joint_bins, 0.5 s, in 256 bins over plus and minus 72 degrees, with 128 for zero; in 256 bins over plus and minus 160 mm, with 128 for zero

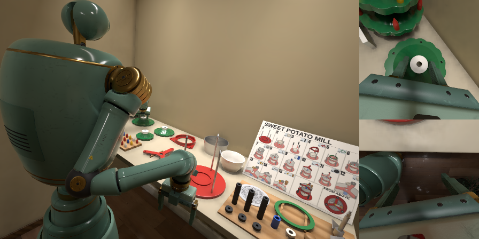R joints -30 -8 62 133 161 133 82, 60 -450 0, 0 0 -100, 0 -100 0, 110. L joints 76 0 -88 27 55 -67 96, 723 178 49, 55 33 -77, 52 -85 0, 53. Torso joints 335. Base. Camera -387 -610 508, 87 37 -32, 42 -90 11

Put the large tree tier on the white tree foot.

128 128 128 128 128 128 128 255 128 128 128 128 128 128 128 76 128 128 128 128
